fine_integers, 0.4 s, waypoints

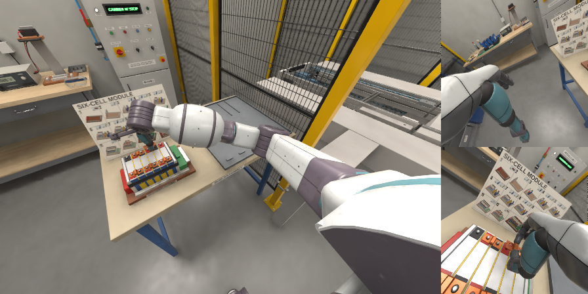R 743 24 133, 2 0 -100, 100 8 2, 7, tips 25 38 133, 27 75 135, 9 56 78. L 456 519 330, 1 0 -100, -94 -34 0, 119, tips 21 14 152, 30 -130 154, 6 -130 154. Base. Head -28 46. Camera 169 -38 617, 61 -33 -72, -47 -88 0
74330,2390,13327,21185,22938,233,727,2529,3779,13296,2679,7525,13533,884,5567,7838,45614,51884,32975,-25737,18006,-117,11900,2139,1351,15194,2992,-12960,15360,581,-13010,15448,0,0,0,-4879,8019

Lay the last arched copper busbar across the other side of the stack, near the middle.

74351,2311,11861,21228,22698,72,0,2607,4299,13092,2768,6974,13305,884,5527,7910,45613,51891,32969,-25738,18006,-117,11900,2133,1347,15195,2996,-12955,15362,581,-13005,15449,12,6,2,-4876,8017
